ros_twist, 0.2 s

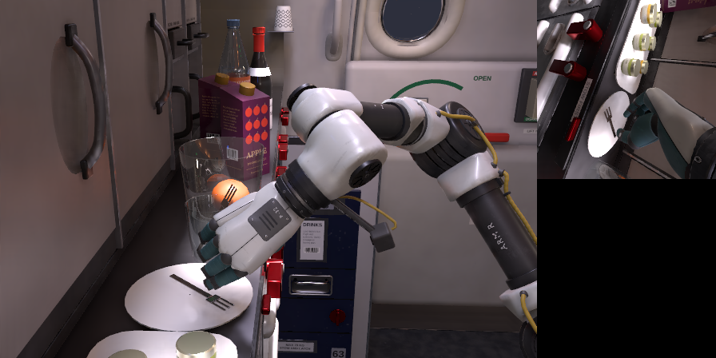R 422 -486 57, 2 -73 -68, 96 19 -19, 14, tips 15 27 124, 15 67 125, 7 44 73, -10 41 65, -21 40 59. Camera 783 -4 391, -64 -70 -33, -74 67 0

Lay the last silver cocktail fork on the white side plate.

twist: {linear: {x: -0.139, y: -0.078, z: 0.121}, angular: {x: 0.02, y: -0.29, z: -0.33}}
gripper: {position: 0.014}
thumb: {thumb_x: 0.000, thumb_y: 0.000, thumb_z: 0.000}
index: {index_x: 0.000, index_y: 0.000, index_z: 0.000}
middle: {middle_x: 0.000, middle_y: 0.000, middle_z: 0.000}
ring: {ring_x: 0.000, ring_y: -0.006, ring_z: 0.001}
little: {little_x: -0.003, little_y: -0.005, little_z: 0.003}
